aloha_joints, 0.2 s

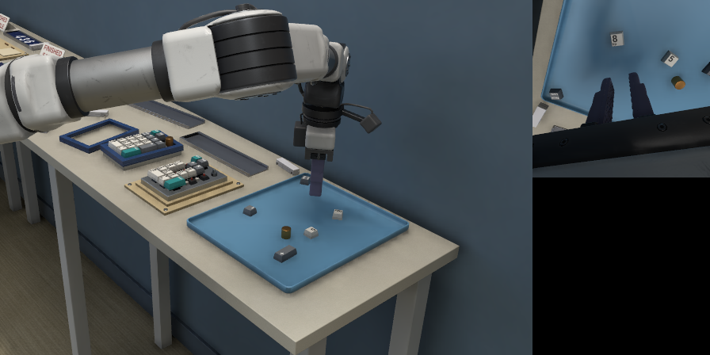R joints 35 105 -109 88 -73 72 81, 802 59 63, -1 0 -100, -56 -83 0, 21. Torso joints 627. Base. Camera 225 -798 593, 43 78 -45, 88 -47 3
[0.610, 1.829, -1.909, 1.531, -1.274, 1.262, 1.419, 0.19, 0.627, 0.000, 0.000, 0.000]

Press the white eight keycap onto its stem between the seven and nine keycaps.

[0.596, 1.791, -1.940, 1.425, -1.286, 1.250, 1.429, 0.19, 0.627, 0.000, 0.000, 0.000]
